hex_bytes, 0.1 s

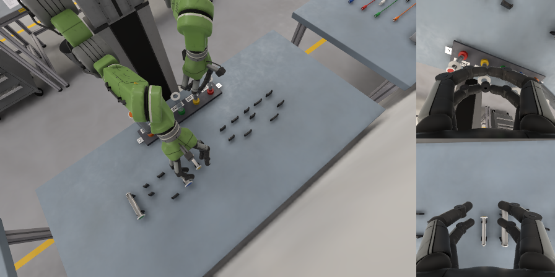R -79 565 137, 31 88 -34, -77 2 -64, 45, tips 19 -31 147, 18 30 147, -18 31 147, -18 -31 147. L -74 539 418, -10 99 3, -52 -2 -85, 0, tips 18 9 130, 18 -5 130, -18 -14 131, -18 15 130. Base. Camera 675, -7 93 37, 100 7 0

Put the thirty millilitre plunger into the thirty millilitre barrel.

7F58B88527EA73A811A418008008008008008008008008008008008007838BD80C7FA7CE792FFF800800800800800800800800800800800800800800800
